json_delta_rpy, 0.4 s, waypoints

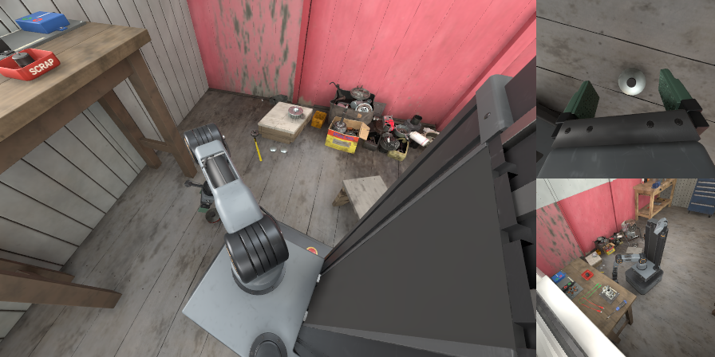R 488 -171 182, 40 33 -86, 58 -82 -4, 94. Base. Head -62 55. Camera -26 103 1068, 27 -51 -82, -88 -47 0

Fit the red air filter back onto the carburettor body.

{"arm": {"position": {"x": -3.7, "y": 8.7, "z": -77.2}, "rotation": {"roll": -1.8, "pitch": -1.1, "yaw": 3.1}, "grip": 0.60}, "head": {"pan": 0.1, "tilt": 0.0}}
